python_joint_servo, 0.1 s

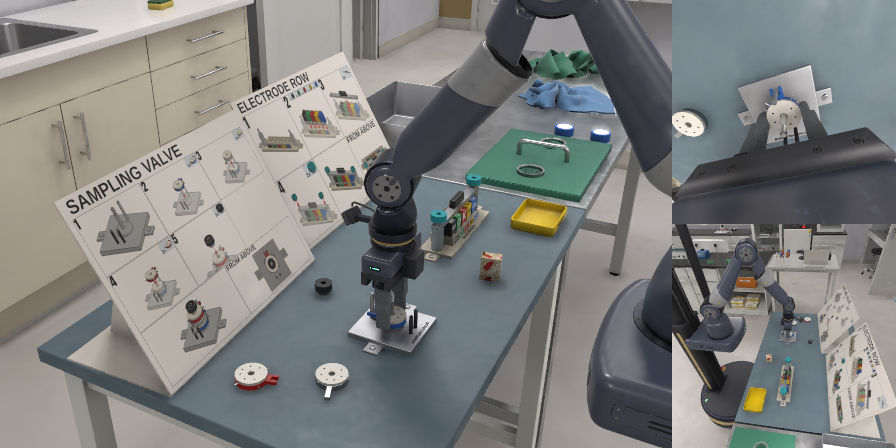R joints -12 45 96 0 39 12, 472 91 31, -1 0 -100, 0 -100 0, 45. Torso joints 504. Base. Camera 73 940 666, 45 -77 -46, -87 -50 -2
arm.servo_j([-0.215, 0.788, 1.684, 0.003, 0.676, 0.209])
arm.gripper.move(0.045)
torso.move(0.504)
base.move(0.000, 0.000, 0.000)

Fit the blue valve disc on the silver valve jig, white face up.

arm.servo_j([-0.213, 0.788, 1.681, 0.002, 0.679, 0.208])
arm.gripper.move(0.056)
